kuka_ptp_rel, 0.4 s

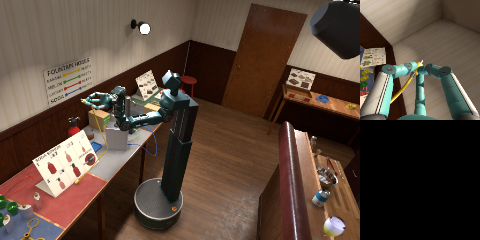R joints -2 82 99 41 -100 56, 675 117 1569, 96 18 22, 3 -85 53, 7, tips 0 -17 151, 2 1 145, -14 8 151. Torso joints 674. Base. Camera 858 1296 2223, -50 -69 -53, -86 49 16

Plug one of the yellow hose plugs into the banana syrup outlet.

PTP_REL {A1 -0.58, A2 12.27, A3 -13.90, A4 1.43, A5 6.52, A6 -2.13}
GRIP(0.0)
SET_thumb({thumb_x 0.0, thumb_y 1.8, thumb_z 0.0})
SET_index({index_x -1.2, index_y -1.1, index_z 0.5})
SET_middle({middle_x 2.7, middle_y 0.2, middle_z -1.0})
